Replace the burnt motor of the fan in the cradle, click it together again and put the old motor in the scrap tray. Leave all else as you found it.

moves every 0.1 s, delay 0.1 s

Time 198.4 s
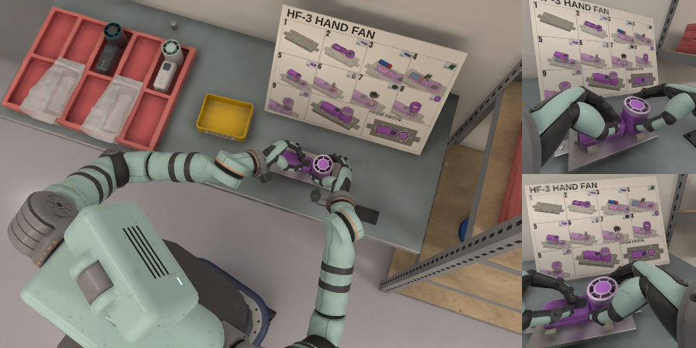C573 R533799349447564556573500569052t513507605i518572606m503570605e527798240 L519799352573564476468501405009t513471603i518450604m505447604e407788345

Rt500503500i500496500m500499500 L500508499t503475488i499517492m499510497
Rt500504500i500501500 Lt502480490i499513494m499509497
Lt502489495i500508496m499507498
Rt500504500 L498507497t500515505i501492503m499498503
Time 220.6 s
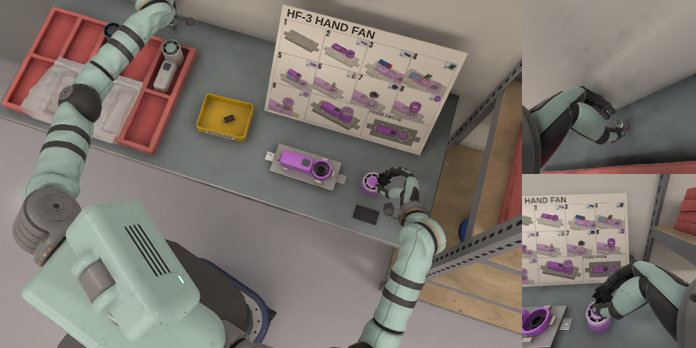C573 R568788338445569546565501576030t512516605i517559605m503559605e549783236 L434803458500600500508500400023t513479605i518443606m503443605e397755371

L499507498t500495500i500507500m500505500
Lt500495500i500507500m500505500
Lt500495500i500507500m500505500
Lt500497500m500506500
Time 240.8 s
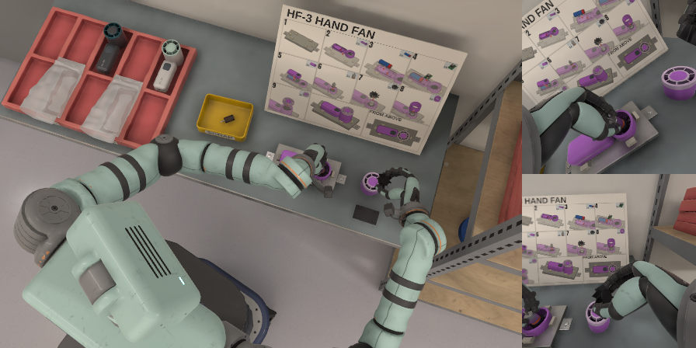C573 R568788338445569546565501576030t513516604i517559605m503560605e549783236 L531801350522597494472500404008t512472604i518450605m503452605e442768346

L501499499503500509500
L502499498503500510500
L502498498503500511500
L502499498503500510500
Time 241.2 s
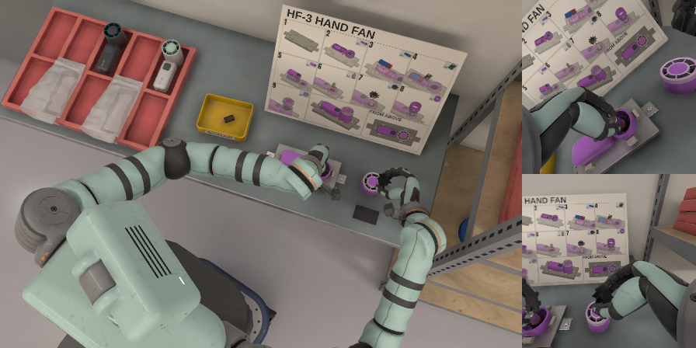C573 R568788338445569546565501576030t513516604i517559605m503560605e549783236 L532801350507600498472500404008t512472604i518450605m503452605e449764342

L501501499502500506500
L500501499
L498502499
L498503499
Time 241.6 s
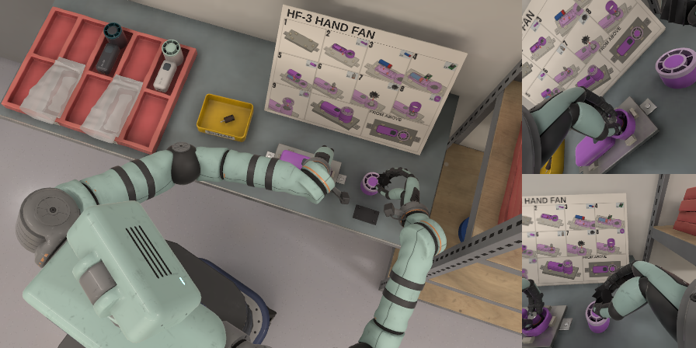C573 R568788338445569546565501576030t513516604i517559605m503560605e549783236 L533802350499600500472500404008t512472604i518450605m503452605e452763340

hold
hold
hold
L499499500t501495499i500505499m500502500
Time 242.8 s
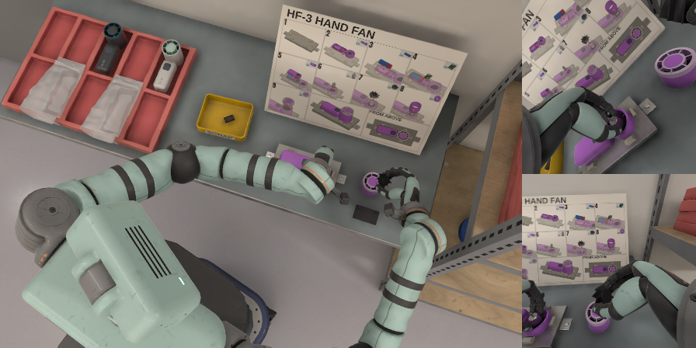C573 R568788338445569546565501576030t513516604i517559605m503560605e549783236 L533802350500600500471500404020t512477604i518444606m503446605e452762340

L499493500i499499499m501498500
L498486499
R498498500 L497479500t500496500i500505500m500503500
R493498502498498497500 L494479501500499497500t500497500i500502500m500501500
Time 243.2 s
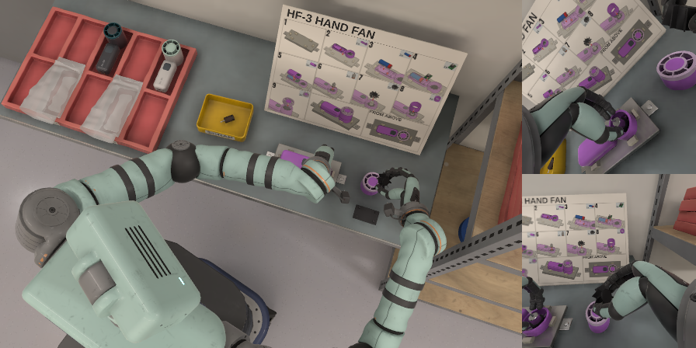C573 R568788338445569546565501576030t513516604i517559605m503560605e549783236 L533798350500600500471500404023t513479604i518443605m504443605e452761341

R486499504496496493500 L490483502500497494500t500493498i500504499m500502499
R480499506495494489500 L483488504499496491500t500499500i500501500m500501500
R477499508494493487500 L477493507498495487500t500497500i500503500m500502500
R475499509493493486500 L474495508498494485500t501494499i500505499m500503500
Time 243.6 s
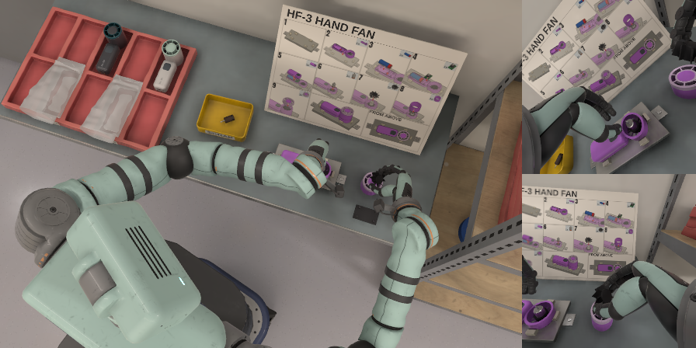C573 R562788340451578538559498580030t513516604i517559605m503560605e550782239 L528792352511599499476502403015t513474604i518446605m503445605e443767346

R473499510492492486500 L473496507498494485500t500501500i499500500m500500501e466517515
R473500509492492486500 L473496507498494485500t500498500i500502500m500502500
R474500509493492486500 L474497508498494485500t499503501i500498501m500501500
R474499509493492486500 L474497507497494484500m500501500
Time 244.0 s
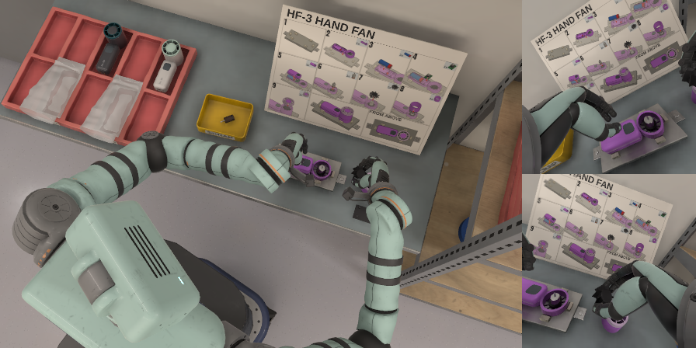C573 R551790344466591523549496587030t513517604i517559605m503560605e551779246 L517790355535594498486503401011t513472604i517449605m503447605e428775351

R473499509492492486500 L474496507497495484500
R474500509492492486500 L474496507498495485500
R474500508493492487500 L474497507498494485500e464508504
R475500507493492487500 L475497507498494486500e465506504
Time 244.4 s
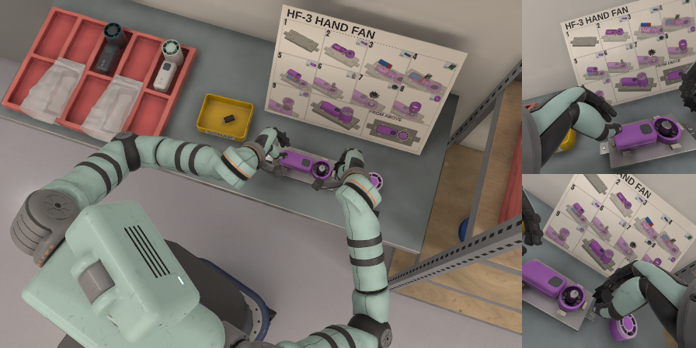C573 R540791347485598509537497593030t513517604i517559605m503560605e550776255 L507789359556583499495502400013t513473604i518448605m503448605e411780353

R479502507494493488500 L478497506499495487500e468506501
R485506505496495492500 L483498504499496489500e475504499
R492510502498498496500 L488498502499497493500
R496507500 L494498500
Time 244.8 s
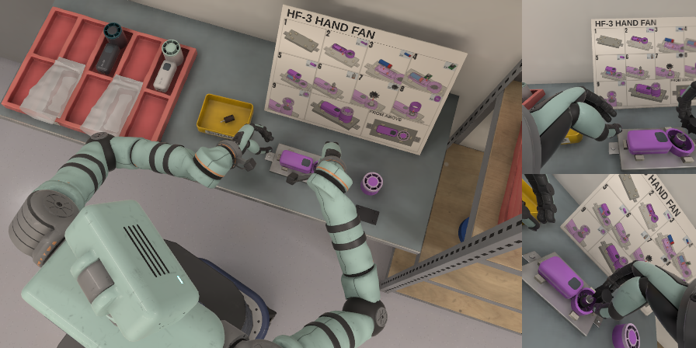C573 R533793350500600500528500596030t513517604i517559605m503560605e548776261 L498788361571571502502500400013t513473604i518448605m503448605e399782353

L499498499500500499500
hold
hold
hold
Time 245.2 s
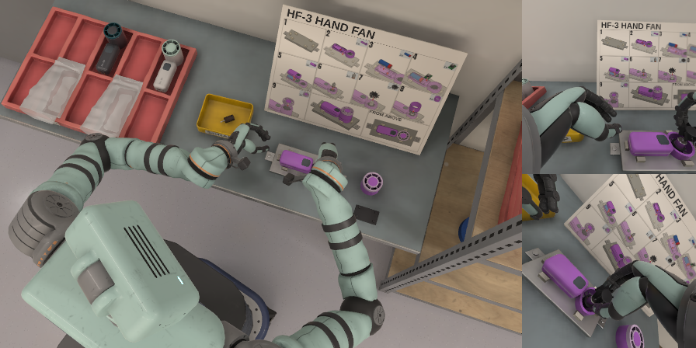C573 R533795350500600500528500596030t513517604i518559605m503560605e548776261 L498787362572570502503500400013t513473604i518448605m503448605e398783353

R499500500
R499502501499500500500
R499504501
R499504500
R499502499
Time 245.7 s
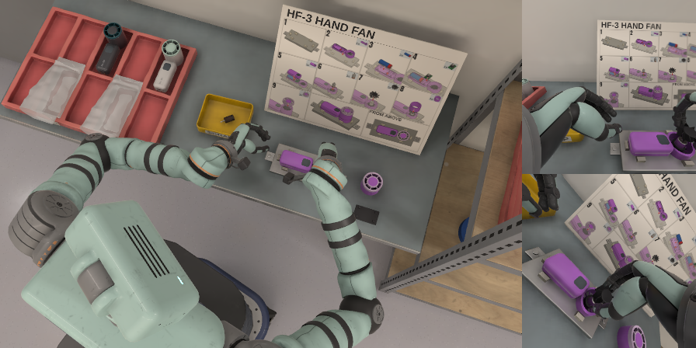C573 R532797351500600499528501596030t513517604i517559605m503560605e547777261 L498787362572570502503500400013t513473604i518448605m503448605e399783353

hold
hold
hold
R499501499
R499504499
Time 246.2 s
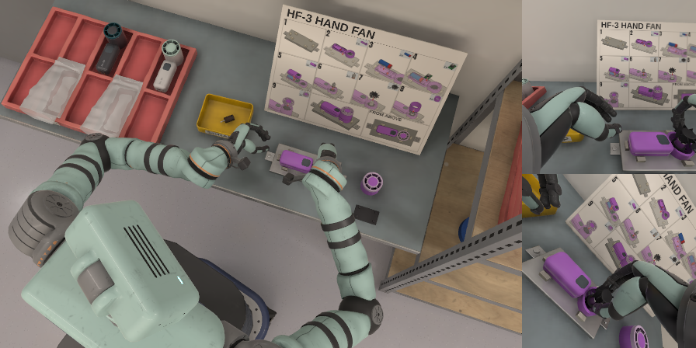C573 R532798351500600499528501596030t513517604i518559605m503560605e547777261 L498787362572570502503500400013t513473604i518448605m503448605e399783353

R500503499
R500502499t500510498i500493498m500497499
Rt500503500i500498500m500499500
R499498499t500499500i500501500m500501500
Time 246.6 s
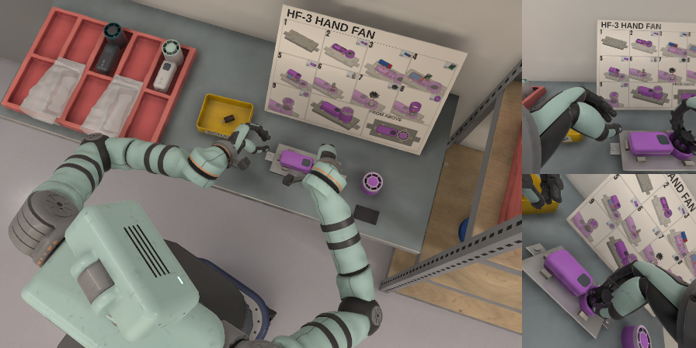C573 R532799351500600499528501596030t513516604i518559605m503560605e547778261 L498787362572570502503500400013t513473604i518448605m503448605e399783353

Rt500499500i500501500m500501500
Rt500499500i500502500m500502500
Rt500498500i500502500m500503500
Rt500495500i500507500m500506500
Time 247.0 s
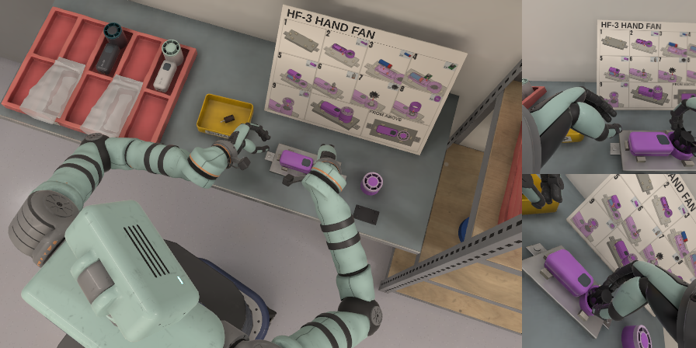C573 R532799350500600499528501596034t513514604i518561605m503562605e547778261 L498787362572570502503500400013t513473604i518448605m503448605e399783353

Rt500494500i500508500m500507500
Rt500496500
Rm500503500
R499496499i500502500m500502500
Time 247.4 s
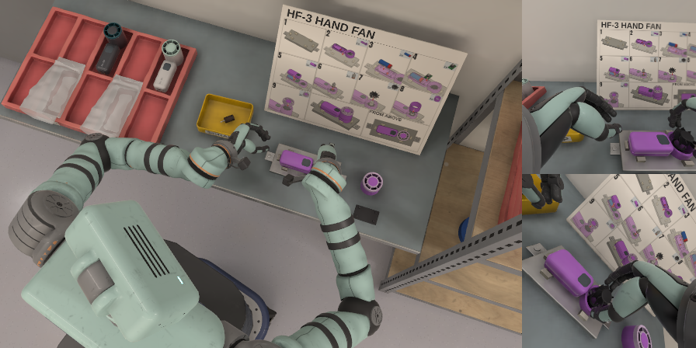C573 R532799350500600499528501596047t512509604i518569605m503569605e547778261 L498787362572570502503500400013t513473604i518448605m503448605e399783353

R500487499t500494500i500507500m500507500
R501478499501500501500t500493500i500507500m500507500
R507481497502501504500
R514489494504503508500
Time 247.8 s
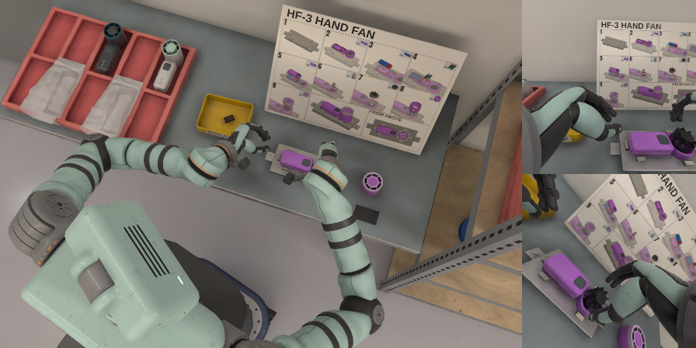C573 R533793350498600501528500596058t512504605i518575605m503575605e549775261 L498787362572570502503500400013t513473604i518448605m503448605e399783353

R520496491506505512500i500501500
R523500490507506514500e502509477
R524501490507506514500
R525501490507506514500
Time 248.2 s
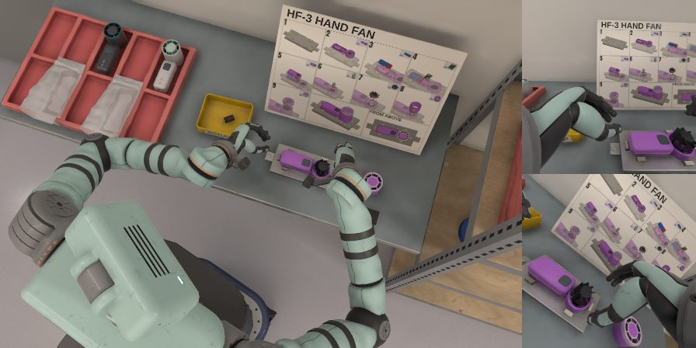C573 R542792347480597510536498593061t512502604i518576605m503576605e550778251 L498787361572570502503500400013t513473604i518448605m503448605e399783353

R524501490507506514500
R524502490507506514500
R524502490508506514500
R524502490508507514500
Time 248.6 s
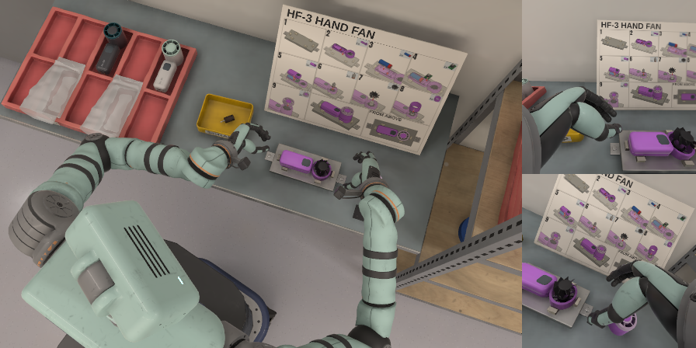C573 R552793343461589523545497589062t512502604i518576605m503576605e551780242 L498787362572570502503500400013t513473604i518448605m503448605e399783353

R523502490507507515500
R523502490507506514500
R523502490507506513500
R521501491506506512500
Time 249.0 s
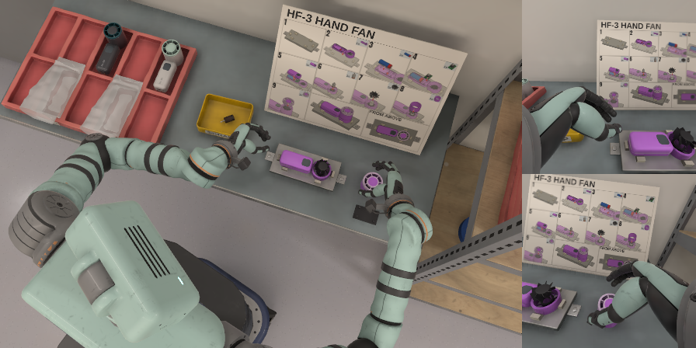C573 R563794339445575537554498584062t512502604i518576605m503576605e549782236 L498787361572570502503500400013t513473604i518448605m503448605e399783353

R515501493505504510500e495505499
R510500495504503507500
hold
R500499499
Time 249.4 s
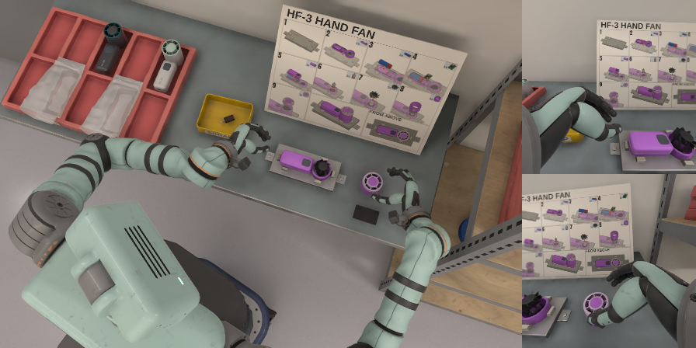C573 R569795337438564545559500581062t512502604i518576605m503576605e548784235 L498787361572570502503500400013t513473604i518448605m503448605e399783353

hold
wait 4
R498498500
hold
hold
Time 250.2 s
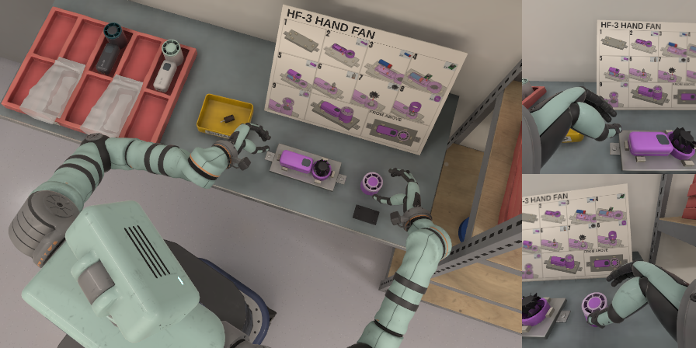C573 R569795337438564545559500581062t512502604i518576605m503576605e548784235 L498787361572570502503500400013t513473604i518448605m503448605e399783353

hold
R494507503
R490516506
R490518506
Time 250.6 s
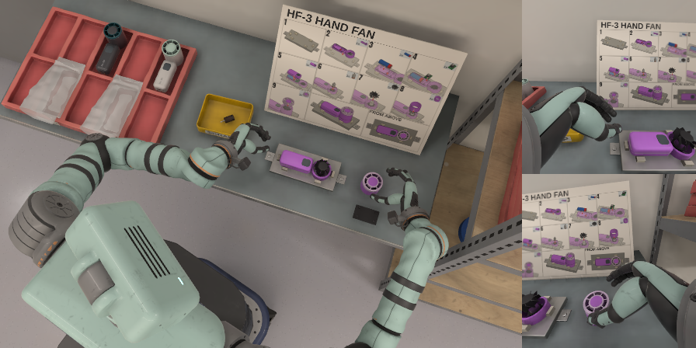C573 R567799339438564545559500581062t512502604i518576605m503576605e546786236 L498787361572570502503500400013t513473604i518448605m503448605e399783353

R491517505t500503500i500497500m500497500
R493515504t500505500i500495500m500495500
R495513503t500505500i500495500
R496507501t500505500i500495500m500495500
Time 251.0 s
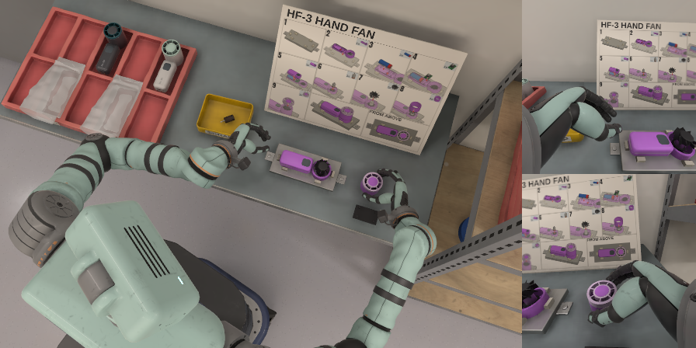C573 R564807341438564545559500581054t513506604i518572605m503572605e543788238 L498787361572570502503500400013t513473604i518448605m503448605e399783353

R498501500499500500500t500505500i500495500m500495500
Ri500495500m500495500
R499498499500500500500t500504500i500495500m500495500
Rt500499500i500498500m501500500
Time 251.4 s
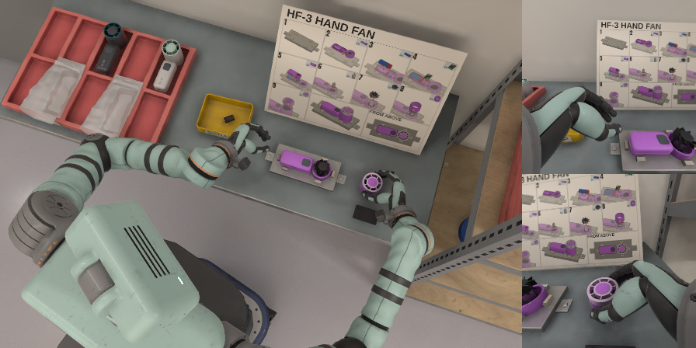C573 R564807341438564545559501581045t513509605i518567605m503567605e543788238 L498787362572570502503500400013t513473604i518448605m503448605e399783353

Rt501512499i500493499m500497499
Rt502526495i499486497m500493498
Rt503535490i499479495m500489497
hold
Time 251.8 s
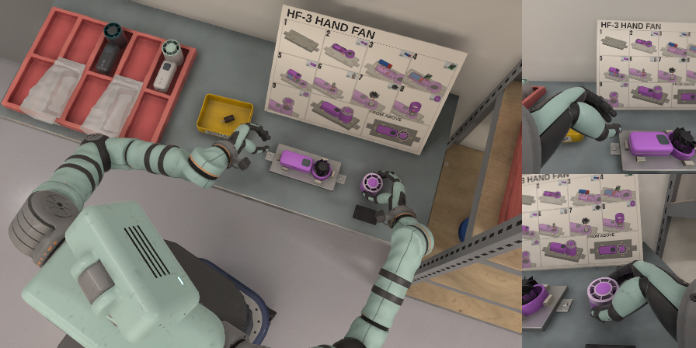C573 R564807341438564545559501581042t513512604i518566605m503567605e543788238 L498787361572570502503500400013t513473604i518448605m503448605e399783353

Rt502534490i500477495m501487497
R500497500 L500499499
R499488500 L506501497500503499500
R498476499 L514503493500507499500
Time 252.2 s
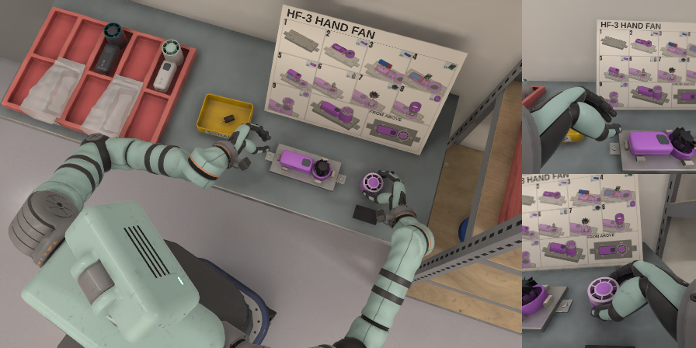C573 R564805341438564545559501581041t512512605i519565605m504567605e543788238 L499788361572569500501500400013t513473604i518448605m503448605e399782353

R496466500 L521505490500511498500
R492461502e509492502 L526507488499514497500e509490509
R478469505499503497500e501499503 L527507487499514497500e511489509
R465481509498506493500 L527507487500514497500e513490507
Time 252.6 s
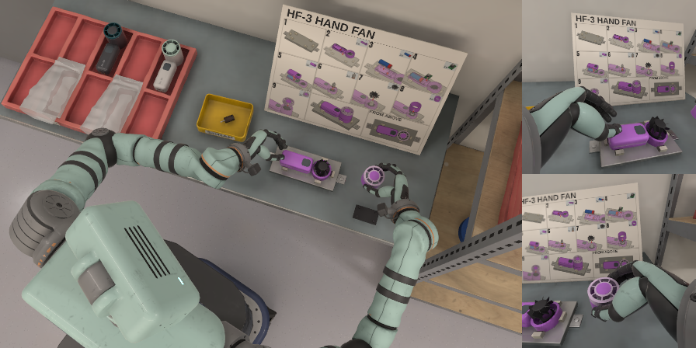C573 R560792342440566546561500579041t512512605i519565605m504567605e546785237 L511791356573567486482500402013t512474604i518448605m503448605e404779356

R457491511498507492500t504534489i498478494 L522506489500513497500
R455497511499506493500 L515505493499510497500
R457499511499506493500 L508507496
R460499510499505493500 L503509497
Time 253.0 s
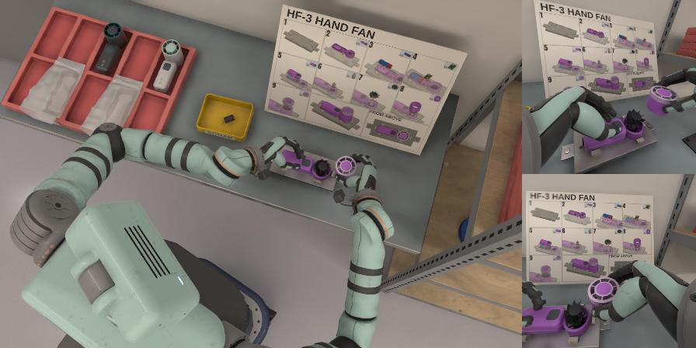C573 R541790347454574549569494573041t512512604i519565605m504567605e539791241 L518795352573564476468500405013t512474604i518448605m503448605e407777357

R467498508499504494500 L500505498
R477499506499503496500
R488499503
R496498500t505534489
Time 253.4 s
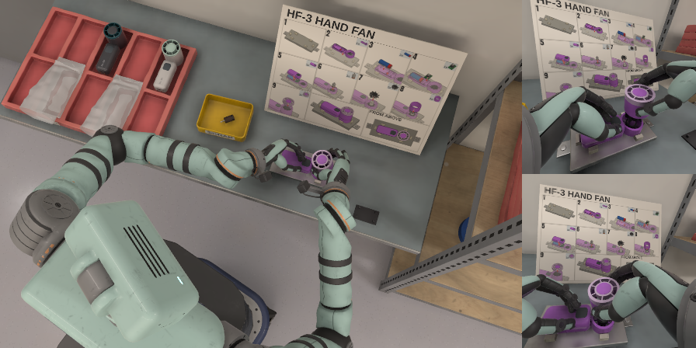C573 R531790350461577550571491569041t512512604i519565605m504567605e533794246 L518797352573564476468500405013t512474604i518448605m503448605e407778356

R499498499500500500500
R500499499
hold
hold
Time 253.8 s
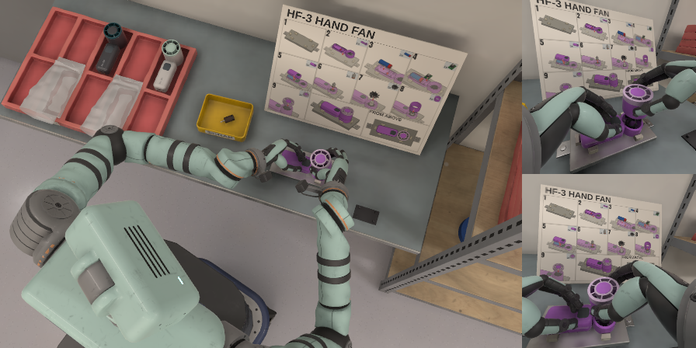C573 R531790350461577550571491569041t514512604i518565605m504566605e532794246 L519797352573564476468500405013t512474604i518448605m503448605e407778356

hold
hold
hold
R500499499
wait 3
R498502500499501498500
R498506500497501496500
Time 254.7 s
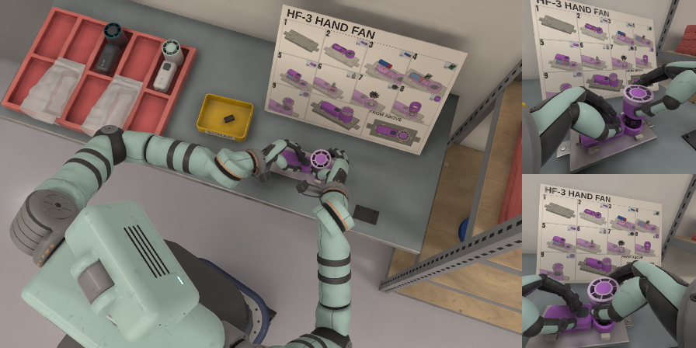C573 R531791350462578550572491569041t514512604i518565605m504566605e532794246 L519797352573564476468500405013t512474604i518448605m503448605e407778356

R500504499
R503501498
R504500498502500505500t502534489
R504501498504500510500
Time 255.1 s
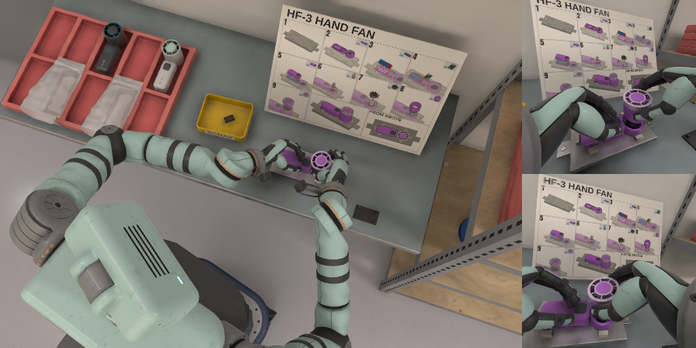C573 R533793350461578549572492569041t514512604i518565605m504566605e532794245 L519797352573564476468500405013t512474604i518448605m503448605e407778356

R503503498505500512500
R502505498504501512500
R501503499502501507500
R500499499501500502500
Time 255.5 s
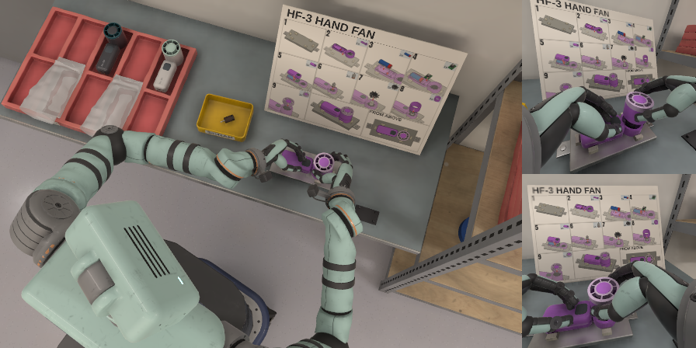C573 R533795350450568554573499568041t514512604i518565605m504566605e532795242 L519797352573564476468500405013t512474604i518448605m503448605e407778356

hold
hold
hold
hold
